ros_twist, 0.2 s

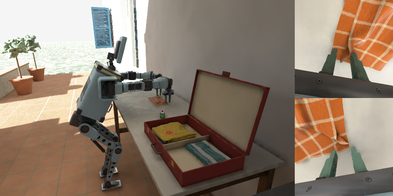R 667 -54 834, -3 -2 -100, 100 1 -3, 30. L 671 203 835, -3 0 -100, -100 0 3, 30. Base. Camera -104 -1738 1480, 30 90 -31, 95 -32 -3

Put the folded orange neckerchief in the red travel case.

right_twist: {linear: {x: -0.012, y: 0.002, z: 0.088}, angular: {x: -0.01, y: -0.17, z: 0.00}}
right_gripper: {position: 0.033}
left_twist: {linear: {x: -0.008, y: 0.000, z: 0.087}, angular: {x: -0.01, y: -0.21, z: 0.00}}
left_gripper: {position: 0.034}
cmd_vel: {linear: {x: 0.000, y: 0.000}, angular: {z: 0.00}}
